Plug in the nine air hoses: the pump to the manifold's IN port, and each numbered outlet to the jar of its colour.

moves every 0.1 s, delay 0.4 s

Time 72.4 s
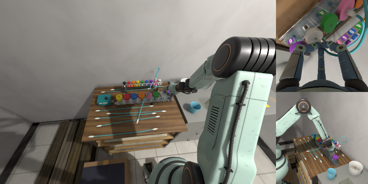C550 R556656384462577551456436563005t500488645i509502644m491502643e566535306 E494550

hold
Rt500496503
Rt500494504
Rt500494504
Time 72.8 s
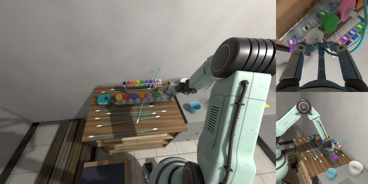C550 R556657384462577552456436562004t500489645i509503644m491503643e566536306 E494550

R499506500
R499509500t500501499
R500510500t500503498
R501512499
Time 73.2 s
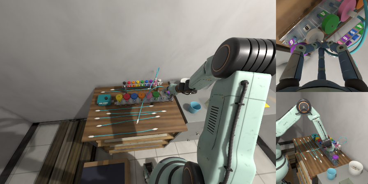C550 R556657384462576552456436562007t500484648i509503644m491503643e566536306 E494550

R500513499
R500513499
R500511499t500501499
R500511499
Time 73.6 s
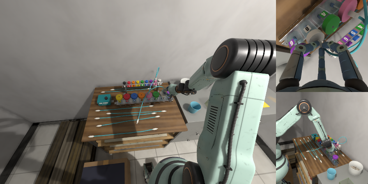C550 R556658384461576552456435562008t500485647i509505644m492505643e566537308 E494550

R500510499
R500510499
R500509499
R500509499
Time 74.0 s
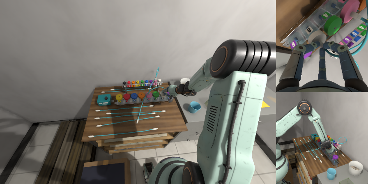C550 R557660384461576552456435562009t500486647i509507644m491507644e567538308 E494550

R500509499
R500508499
R499504500
R498500502
R497497503
R498496502i485493491
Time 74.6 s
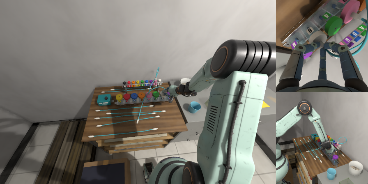C550 R557660383461576552456435562010t500486646i509508644m491509644e567537308 E494550

R499497500i485497492m515497492
Rt500501500m515499493
Rt500502500i484498492
Rt500503500i484497491
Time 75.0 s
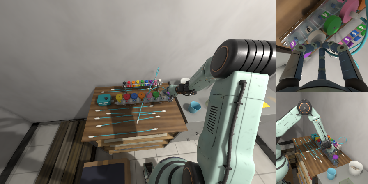C550 R556658383462577552456436563006t500486647i509502643m491502643e566536307 E494550

Rt500494500i502505501m494507503
Rt500491499i512512503m488511503
R500499500t500491499i513513503m486512503
Rt500497500i510508503m492507502
Ri502501500m499501500
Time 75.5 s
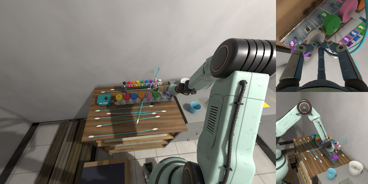C550 R556658383462577551456436563007t500485647i510502644m490502644e566536306 E494550

Ri498498500m502498500
R501500499t500501500
R503495495
R507489489i499499500m501499500
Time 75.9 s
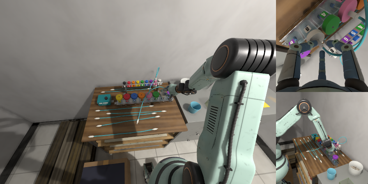C550 R556658384462577551456436563032t500478647i521513647m479513647e566536306 E494550

R512482483
R514477480498500499500
R512472480496501499500
R507469482494502498500
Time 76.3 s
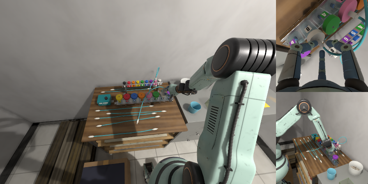C550 R558655381462577552456436563028t500479647i519511647m481511647e566534304 E494550

R500470485491503497500
R494474488489503497500
R490478491488503496500
R486482492487504496500
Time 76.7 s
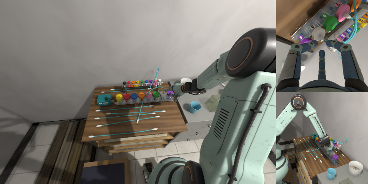C550 R562645374463579549456439566027t500479647i518511647m482511647e565524292 E494550

R482485492487505496500
R479488492486505495500
R474491492484505495500
R469496491481506494500
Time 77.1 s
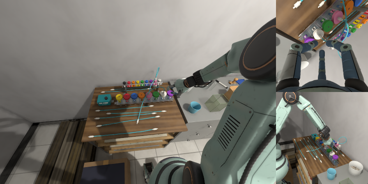C550 R559633368471589536457455578027t500479647i518511647m482511647e559518284 E494550

R462500490478507493500
R456505489476508492500
R449513488474509491500
R444520488472510491500
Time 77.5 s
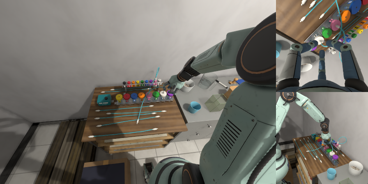C550 R547629363481597515461478589027t500479647i518511647m482511647e553518283 E494550

R444529488471510491500
R446537487471510491500
R452544486474509492500
R459550486476508493500
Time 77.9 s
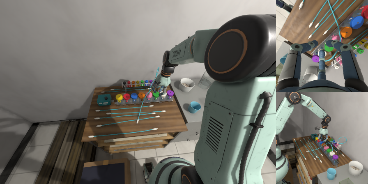C550 R526634357494597479473519594027t500479647i518511647m482511647e542527297 E494550

R470554485480507494500
R480552486485506496500
R488543487490504498500
R495531489494503499500
